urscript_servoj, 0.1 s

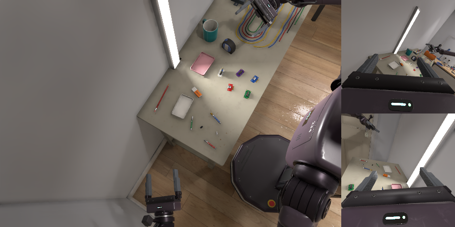R joints 7 92 -31 92 12 67 -126, 500 -343 259, 36 93 -9, 86 -29 42, 110. L joints -28 58 45 101 -57 47 -112, 468 383 287, 60 -80 -8, -72 -58 37, 101. Torso joints 727. Camera 308 355 1145, 28 -20 -94, -84 -53 -14
servoj([0.1288, 1.6005, -0.5380, 1.6101, 0.2066, 1.1610, -2.1940]) # right
rq_move(0) # right
servoj([-0.4851, 1.0206, 0.7874, 1.7619, -0.9874, 0.8194, -1.9565]) # left
rq_move(21) # left
set_torso([0.727])

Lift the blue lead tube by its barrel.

servoj([0.1190, 1.6101, -0.5335, 1.6511, 0.1550, 1.1191, -2.2402]) # right
rq_move(42) # right
servoj([-0.4933, 0.9955, 0.7388, 1.8097, -0.9455, 0.7328, -1.9670]) # left
rq_move(40) # left
